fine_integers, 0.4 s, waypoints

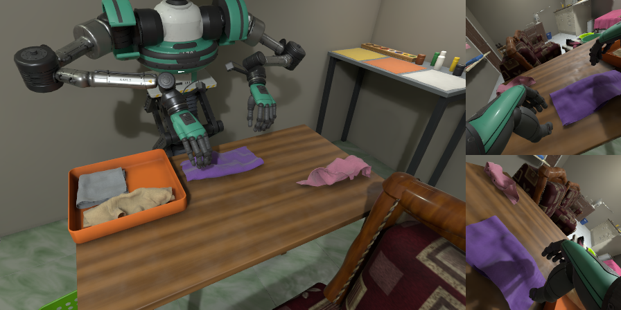R 484 -109 69, 5 0 -100, 97 22 5, 72, tips 15 4 124, 21 90 126, 4 91 125, -13 92 122, -27 91 109. L 424 116 87, 10 -26 -96, -99 0 -11, 29, tips 15 -25 124, 21 -69 125, 4 -69 125, -13 -70 122, -27 -72 109. Base. Camera 1140 -333 541, -73 38 -56, 46 89 1
48377,-10920,6909,19319,24268,535,7172,1521,388,12447,2103,9026,12561,417,9094,12535,-1279,9168,12178,-2726,9101,10855,42420,11588,8684,21143,-21366,3926,2912,1483,-2499,12385,2085,-6900,12510,391,-6920,12512,-1279,-6990,12165,-2744,-7187,10935,0,0,0

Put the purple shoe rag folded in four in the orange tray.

48184,-9703,7788,15623,26853,447,6721,1523,477,12458,2099,8838,12594,419,8811,12540,-1279,8968,12178,-2707,9054,10905,42392,11561,8697,21144,-21366,3923,2934,1488,-2563,12389,2082,-6907,12508,393,-6970,12509,-1276,-6997,12161,-2739,-7217,10935,4,-2,-1
